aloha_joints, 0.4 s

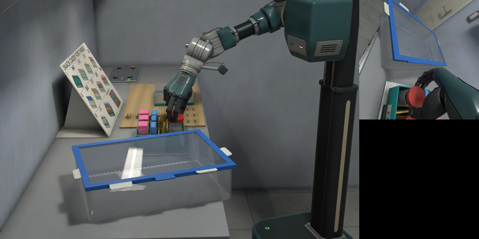R joints 70 3 -73 76 41 -69 18, 612 178 122, 17 -16 -97, 67 74 -1, 43, tips 15 16 124, 24 74 125, 6 75 125, -10 42 56, -22 41 51. Torso joints 684. Base. Camera 1013 1654 644, -25 -91 -33, -96 27 -2
[1.215, 0.053, -1.276, 1.333, 0.724, -1.205, 0.321, 0.45, 0.015, 0.016, 0.124, 0.024, 0.074, 0.125, 0.006, 0.075, 0.125, -0.010, 0.042, 0.056, -0.022, 0.041, 0.051, 0.684, 0.000, 0.000, 0.000]

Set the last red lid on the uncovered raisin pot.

[1.195, 0.052, -1.282, 1.330, 0.692, -1.177, 0.341, 0.30, 0.016, 0.035, 0.121, 0.023, 0.065, 0.124, 0.006, 0.065, 0.123, -0.010, 0.042, 0.057, -0.021, 0.041, 0.052, 0.684, 0.000, 0.000, 0.000]
